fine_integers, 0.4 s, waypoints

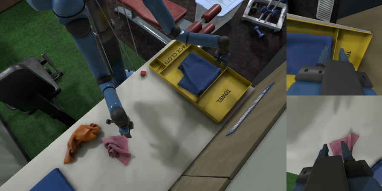R 527 -364 145, 22 -3 -98, 71 -68 18, 43. L 638 435 120, 27 14 -95, 96 -2 27, 35. Base. Camera 781 -435 1206, -32 26 -91, 70 71 -4
52674,-36401,14502,27659,12064,2881,4347,63813,43463,11982,21300,21310,4512,3527,0,0,0

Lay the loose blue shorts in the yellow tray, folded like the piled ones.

47755,-50187,14540,28170,9413,1477,4347,63806,43466,11990,21301,21313,4517,3527,-11,-2,0
